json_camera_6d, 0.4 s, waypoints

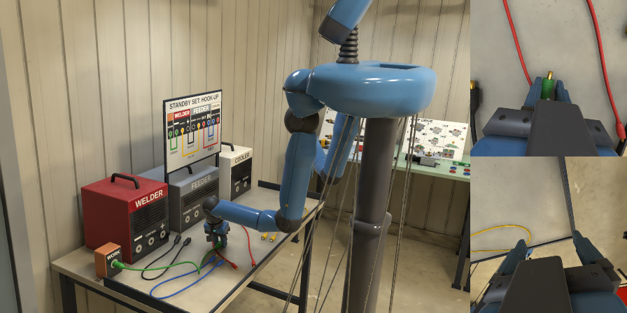R 377 114 2194, -3 96 29, 60 -22 77, 94. L -62 368 1738, 13 78 61, 91 14 -38, 29. Base. Camera 1713, 3 -96 -29
{"right": {"position": [0.377, 0.114, 2.194], "rotation": [-0.803, -0.194, 0.563, 0.595, -0.219, 0.773], "gripper": 0.094}, "left": {"position": [-0.062, 0.368, 1.738], "rotation": [0.383, -0.608, 0.696, 0.914, 0.140, -0.380], "gripper": 0.029}, "base": [0.000, 0.000, 0.000]}

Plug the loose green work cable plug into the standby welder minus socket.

{"right": {"position": [0.377, 0.114, 2.194], "rotation": [-0.803, -0.194, 0.563, 0.595, -0.219, 0.773], "gripper": 0.094}, "left": {"position": [-0.066, 0.371, 1.731], "rotation": [0.381, -0.614, 0.691, 0.914, 0.140, -0.380], "gripper": 0.000}, "base": [0.000, 0.000, 0.000]}
